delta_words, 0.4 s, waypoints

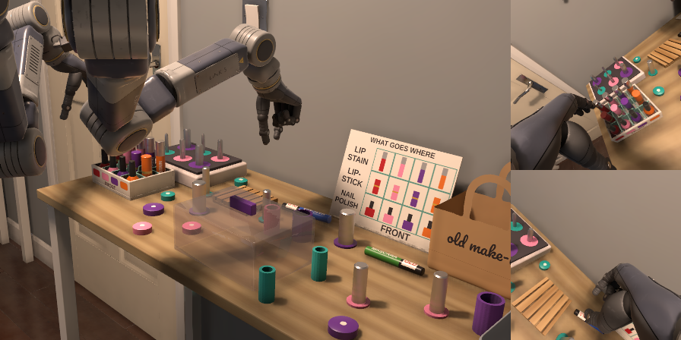R 41 367 1266, -3 100 2, 55 0 83, 14, tips 15 26 124, 15 68 125, 6 43 74, -10 40 66, -21 39 59. L -380 347 1381, 0 100 0, -70 0 -71, 96, tips 15 12 123, 21 -106 124, 4 -106 125, -13 -107 122, -28 -104 102. Base. Camera 539, 1 33 94, 100 -2 0

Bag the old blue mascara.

R right 70 down 52 near 33 tipnear 1 cw 2 tipright 2 close 1t500499500i500499500m500500500r500500499l500500500 L right 0 B500500500
